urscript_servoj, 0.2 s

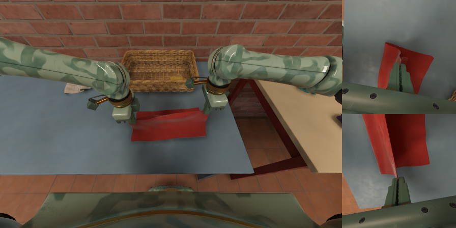R joints 96 39 -90 116 121 -109 17, 436 -145 117, -1 -1 -100, 100 9 -1, 2. L joints 117 39 -118 124 115 -81 19, 400 154 99, -1 0 -100, 100 7 -1, 2. Torso joints 274. Base. Head 0 56. Camera 164 0 497, 56 0 -83, 0 -100 0
servoj([1.6682, 0.6848, -1.5665, 2.0192, 2.1178, -1.9028, 0.2886]) # right
rq_move(250) # right
servoj([2.0348, 0.6733, -2.0601, 2.1667, 2.0049, -1.4116, 0.3361]) # left
rq_move(250) # left
set_torso([0.274])
set_base([0.000, 0.000, 0.0000])
set_head([0.0014, 0.9775])

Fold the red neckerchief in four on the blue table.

servoj([1.6205, 0.6600, -1.5576, 1.9421, 2.0609, -1.8882, 0.2166]) # right
rq_move(255) # right
servoj([1.9908, 0.6607, -2.0626, 2.1025, 1.9729, -1.3965, 0.3033]) # left
rq_move(251) # left
set_base([0.000, 0.000, -0.0001])
